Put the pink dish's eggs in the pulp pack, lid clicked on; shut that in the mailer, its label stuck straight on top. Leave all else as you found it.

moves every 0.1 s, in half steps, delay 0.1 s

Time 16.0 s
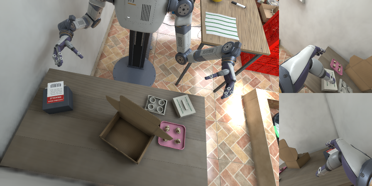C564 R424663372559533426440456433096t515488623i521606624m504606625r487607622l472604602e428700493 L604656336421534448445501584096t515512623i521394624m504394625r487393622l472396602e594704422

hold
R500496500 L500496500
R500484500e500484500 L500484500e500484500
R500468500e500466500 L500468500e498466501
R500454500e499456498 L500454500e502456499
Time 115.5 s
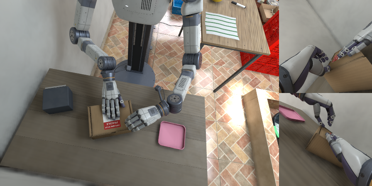C564 R481692325509592462512461409033t555604574i527646594m504657597r483648593l460626582e421677427 L500672295432566468560575528020t515471624i521436626m504436625r487435622l473433609e588669384

R489516554m500494508
R489510548i499495506m500492509r499493508l500497504 L503510501
R493500535i499495506r499492509l500497504 L503498501
R496484521m500492508l500497503 L502482499
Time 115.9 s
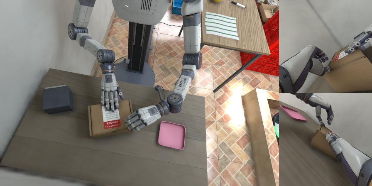C564 R479691334509592462513461409031t555604575i527645596m505655600r483647595l460624584e418677434 L500671295432566469560575528022t517473625i521436626m504436625r487435622l473433609e588669384

R499468509m499495506r499493507l500497503 L504464499t498515501e523482487
R508450499i500499501m499496504l500500499 L516450513502500495500t498508501
R522432491i500502498m500501499r500501500 L534442540504500490500t498495500
R536424488i500502497m500503496r500505496l500502498 L549446562507498486500t499485499
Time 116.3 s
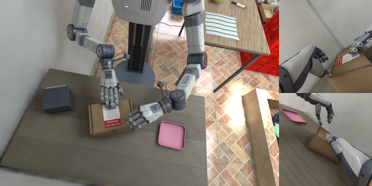C564 R480683335509593465512464408026t555604575i526641600m504649607r482639603l460621587e418677432 L503663297434569470562573529038t515489626i521436626m504436625r487435622l473433609e593666382

R543424485m500504495r501505495e538494429 L556452570507498484500t500484498
R541430484m500503497 L551458563507498486500t501488498
R533442487i500501499r501500499 L541464553506498489500
R522462491r500499500 L527476534505500491500
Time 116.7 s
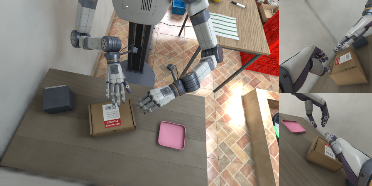C564 R489667332509593465512464407029t555604575i526643597m504653602r483643600l460623585e426676418 L514654311442577472569564534021t515472625i521436626m504436625r487435622l473433609e611658386

R509482496 L512490514
Rr499503496 L501498504
hold
hold
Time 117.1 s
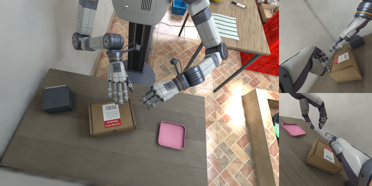C564 R491664331509593465512464407030t555604575i527643597m504654602r483641603l460623585e429675413 L516651314445579473571562535020t515471624i521436626m504436625r487435622l473433609e616654388

Rr500504495
hold
hold
hold
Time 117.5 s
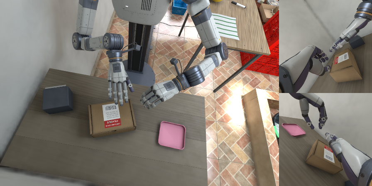C564 R491664331509593465512464407030t555604575i526643597m504654602r483642602l460623585e429675413 L517651314444579473571562535020t515471624i521436626m504436625r487435622l473433609e616654388

hold
hold
hold
hold
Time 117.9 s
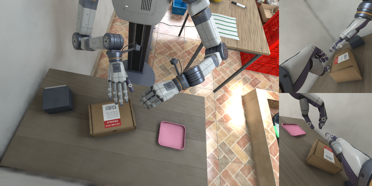C564 R491664331509593465512464407030t555604575i526643597m504654602r483642602l460623585e429675413 L516651314444579473571562535020t515471624i521436626m504436625r487435622l473433609e616654388

done
